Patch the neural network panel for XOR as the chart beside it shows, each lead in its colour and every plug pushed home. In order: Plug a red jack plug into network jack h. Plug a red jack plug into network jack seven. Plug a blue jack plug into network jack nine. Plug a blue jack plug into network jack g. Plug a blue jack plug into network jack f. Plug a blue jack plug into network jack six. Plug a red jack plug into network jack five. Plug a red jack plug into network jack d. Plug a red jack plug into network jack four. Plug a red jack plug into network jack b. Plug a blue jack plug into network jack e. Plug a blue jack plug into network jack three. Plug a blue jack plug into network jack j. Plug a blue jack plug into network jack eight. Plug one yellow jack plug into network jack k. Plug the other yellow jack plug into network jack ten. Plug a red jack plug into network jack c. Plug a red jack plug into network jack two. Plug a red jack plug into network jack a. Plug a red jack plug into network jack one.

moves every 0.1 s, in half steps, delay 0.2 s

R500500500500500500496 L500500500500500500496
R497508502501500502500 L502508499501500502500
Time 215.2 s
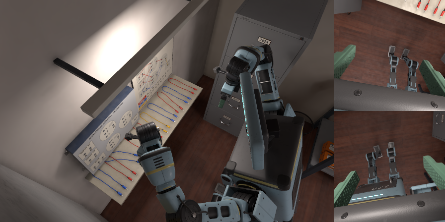C557 R570718410501600500548500588110e619694461 L481732340501600500548500588110e513702275

R492518503502500503489e486520512 L504520499502498503485
R483538507506500508500e484530519 L508544502506496508500
R472560512507502514485 L513568501507494514485
R466580514510502518500 L517590500507492517500
R461594517511502519485 L522606500509490520485e488554450
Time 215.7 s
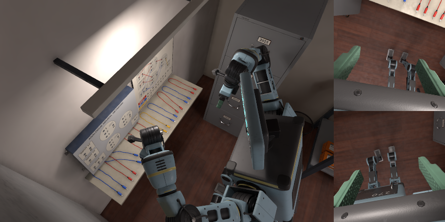C557 R568724411496600503548499588088e617697463 L482739340496600502546500589088e513704271

R458598519512502521500 L522612500512488521500
R455600519513502523485e496534519 L522612500513488523485
R455598519513500523500e494532516 L523610501510490522500
R458600519513500523485 L524616500509490523485
R456600521511502524500 L523614501509490523500
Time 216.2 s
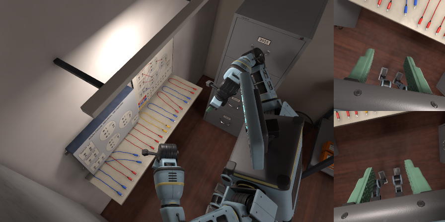C557 R557750415478597514550499587051e615707468 L488768340475596510537500593051e510716259

R456602521511502524489 L524614500509490523489
R459594518512502521500 L522606500509490523500e482538520
R464584515510502518496 L520594501506490520496
R472564512507502514500 L516572501506492515500
R480544509507500510500e486520500 L510548500504496509500
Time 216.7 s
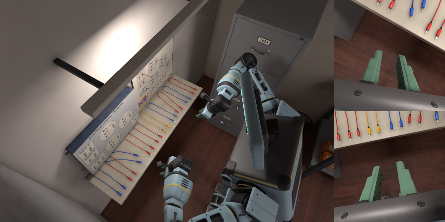C557 R546777420460588524551500586022e610719472 L494798340455588513528500596022e507727259

R489522505505500507500 L504526499502498506500
R497508502
hold
hold
hold
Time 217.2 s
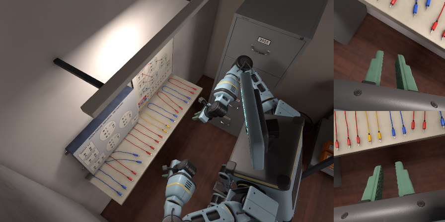C557 R542785421454584527551500586022e606724472 L496807340448585513525500597022e504734264

B504499504
B513498515
B527496530
B540495545
B550494556
B557493564
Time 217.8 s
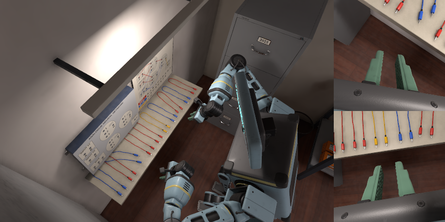C557 R532784420452584525546500589022e596724474 L491806337447584510519500598022e503733262

B561493568
B563493571
B560493567
B556494562
B547495553
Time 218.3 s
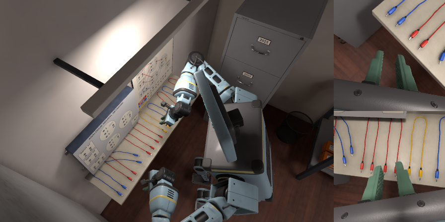C557 R486785412448585512523500597022e538724479 L467807321447585497495500600022e498733251

B536495541
B523496527
B510498512
hold
hold
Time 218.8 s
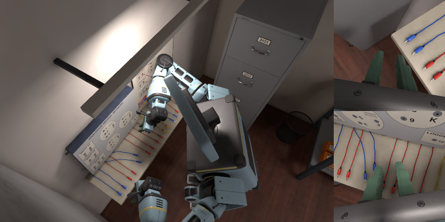C557 R458785400447585504507500600022e495724474 L454807307448585489479500598022e496733242

hold
hold
hold
hold
hold
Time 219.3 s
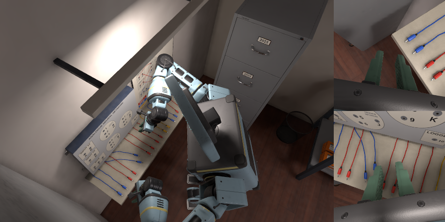C557 R459785400447584504507500600022e494724474 L455807307448585489479500598022e496733242

R500502500 L499502506500492500500
R500504500500498500500 L499506513500482500500
R502508499501496497500 L497510524500468500500
R503510501499496496500 L497514534502454499503
R504512499499494496500 L496520544502440499500
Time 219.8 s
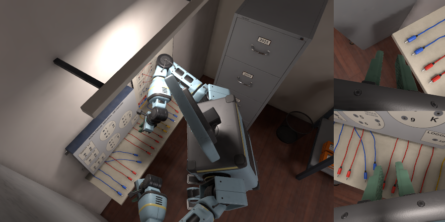C557 R460785400447585503506500600022e494725474 L455808309449585484470500595022e493734244

R504514499499492496500 L497524548502432499503e439522605
R504516499499492496500 L497524553502428499500
R504516499499492496500 L497522553502426499500
R503516498499492496500 L497524553502426499500
R503516498501494497500 L496524551502426499500e478516588
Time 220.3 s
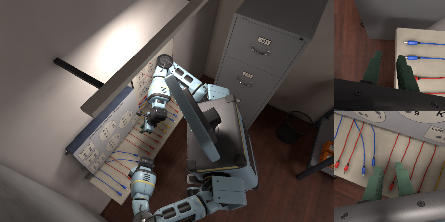C557 R461789400450587500500500600022e495727475 L454813321468585459421500562026e478739268

R503516498501494497500 L496524551503428501503e483510582
R506516498499492496500 L495524552503426501504e489520576
R504522502501492494500 L496532554503430501500e494522572
R499526503501494494500 L490532556503434501500e497526573
R499532503499494496500 L489538551503444501500e500536560
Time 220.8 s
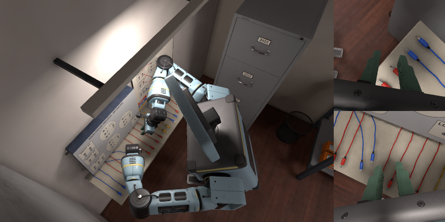C557 R462793399454589497493500600022e495729476 L452820335502586449400501497030e472746291

R498530504499496496500 L490538546501454502500
R495524503 L492528534501470502500
R495518503500498500500 L495522521501484502500
R499510503500498500500 L497512509501492502500
hold
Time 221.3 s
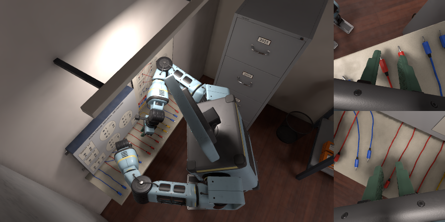C557 R461801400457590495489500599022e495734478 L450829347522586455410500456030e472754307

hold
hold
L499512503500502500500
L502526506
L504536509
L501538509
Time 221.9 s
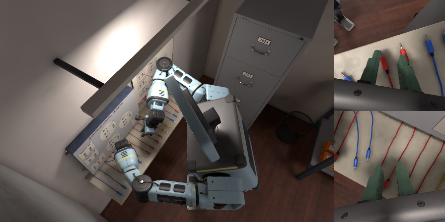C557 R461802400457590495489500599022e495734478 L450831348523587456411500454030e472756309

L497528507
L495514506
L495504503
hold
hold
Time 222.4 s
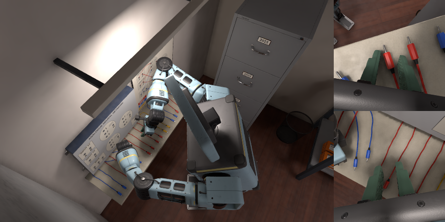C557 R461802400457590495489500599022e495734478 L450838350523587455411500455030e473761313

L500502500501500502470
hold
hold
hold
hold
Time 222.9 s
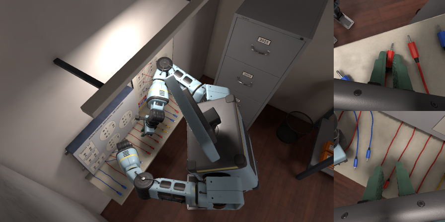C557 R461802401457590495489500599022e495734478 L450838350522587456411500455012e473761313

hold
L501496494
L502486492
L502468489499504498500
L500450490499506498500
L491432494499512498500
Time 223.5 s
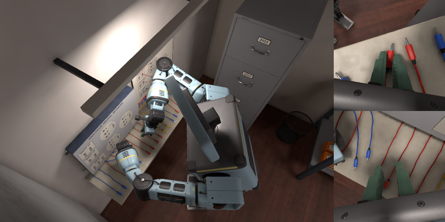C557 R461802400457590495489500599022e495734478 L450836349522587456411500455011e473760311

L481416501497518499500
L471404508496524498500e500432517
R500498500 L466400514496530498500e504422531
L459394518497538499500e509416535
L455394519497548499500e515418529
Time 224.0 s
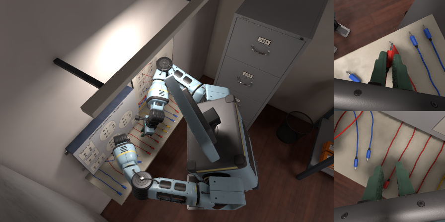C557 R461802400457590495489500599022e495734478 L445815349515586451405500470011e472748310

L452398518498556501500e514428520
L452400518500564500500e513436505
L452400518500572500500e513438494
L455402516498574501500e516434484
L461408514495574503500e516438477
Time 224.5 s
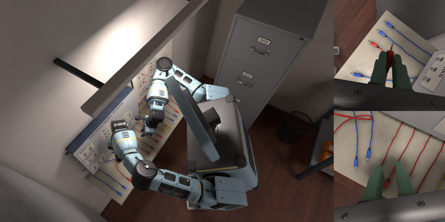C557 R461801400457590495489500599022e495734478 L432787354489585449402500521011e475727316

L469408514490576507500
L475412510488576511500
L480414506487574513500
L483414507490574517500e516460428
L485414506491574518500
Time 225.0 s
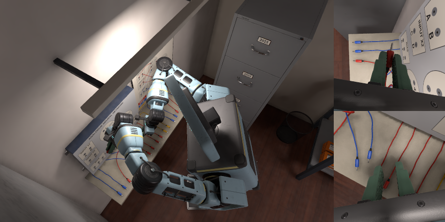C557 R461802401457590495489500599022e495734478 L423763357452580464439500579011e480711308

L486416505495572521500
L491416504498570521500
L494418502499568520500
L496416501502566520500
L497420499504564519500
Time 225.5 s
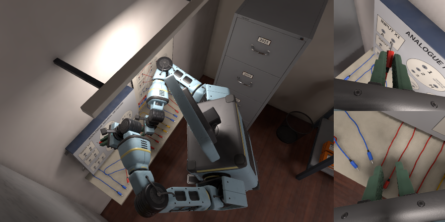C557 R461801400457590495489500599022e495734478 L420740359426567502502500600011e485702287

L500422500505562518500
L501424502509558516500
L505428507510552515500e510522454
L511448516508536512500e505510479
L522470529506518508500
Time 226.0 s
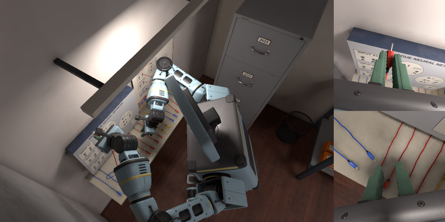C557 R461801400457590495489500599022e495734478 L420719359430553547556500583011e490706266

L529492538502500503500
L530508540499486498500
R500500500 L524512532499484498500
L516508520499488498500
L507506507
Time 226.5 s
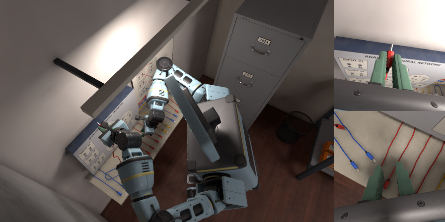C557 R461801400457590495489500599022e495734478 L426714367431549553561500580011e491704266

hold
L500500500
hold
hold
hold
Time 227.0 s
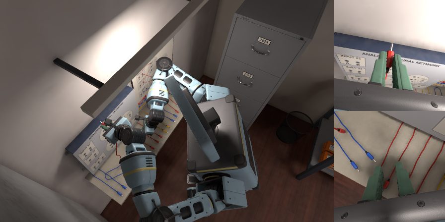C557 R461801400457590495489500599022e495734478 L428715369429549550558500582011e490702269

hold
hold
hold
hold
hold
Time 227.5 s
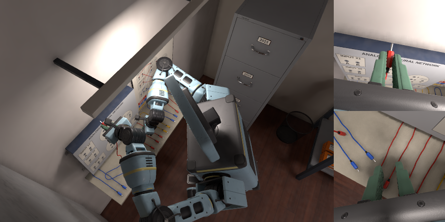C557 R461801400457590495489500599022e495734478 L428715369429549550558500582011e490702269

hold
hold
hold
hold
hold
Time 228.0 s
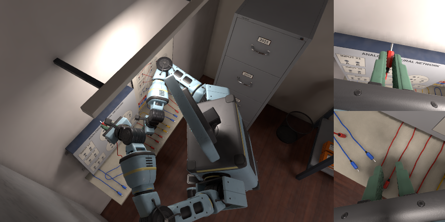C557 R461801400457590495489500599022e495734478 L428715369429549550558500582011e490702269

hold
hold
hold
hold
hold
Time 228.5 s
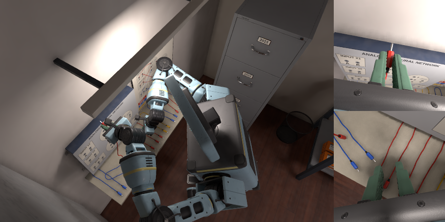C557 R461801400457590495489500599022e495734478 L428715369429549550558500582011e490702269

hold
hold
hold
hold
hold
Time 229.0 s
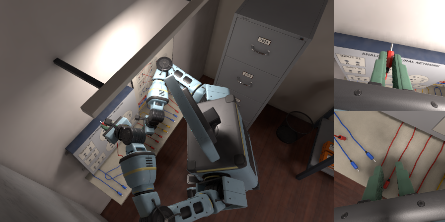C557 R461801400457590495489500599022e495734478 L428715369429549550558500582011e490702269

hold
hold
hold
hold
hold
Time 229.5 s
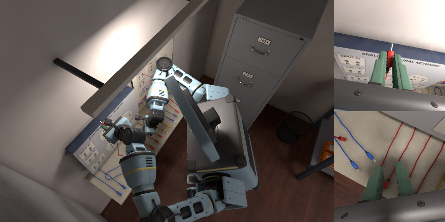C557 R461801400457590495489500599022e495734478 L428715369429549550558500582011e490702269

hold
hold
hold
hold
hold
